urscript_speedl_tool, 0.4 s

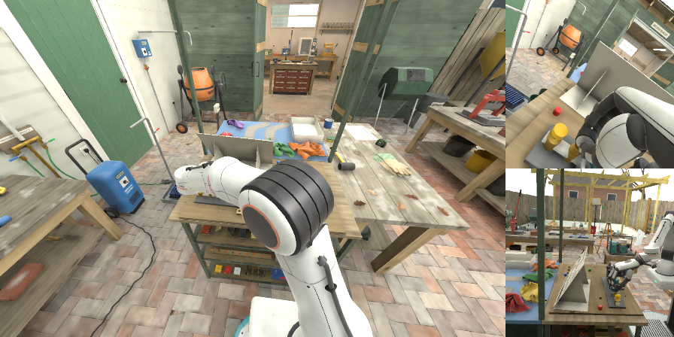R -218 601 597, -1 97 24, 9 -24 97, 13, tips 21 50 175, 33 85 178, 7 84 178, -15 61 79, -31 59 72. Base. Head 6 40. Camera 712, 0 64 77, 100 0 0

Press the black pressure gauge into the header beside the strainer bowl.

speedl(in_tool([0.009, 0.012, -0.045, 0.00, 0.00, 0.00]), a=5)
rq_move(224)
set_thumb([-0.014, -0.100, 0.042])
set_index([0.006, 0.051, 0.018])
set_middle([0.000, 0.056, 0.025])
set_ring([0.000, 0.000, 0.000])
set_little([0.000, 0.000, 0.000])
set_base([0.000, 0.000, 0.000])
set_head([0.00, 0.00])
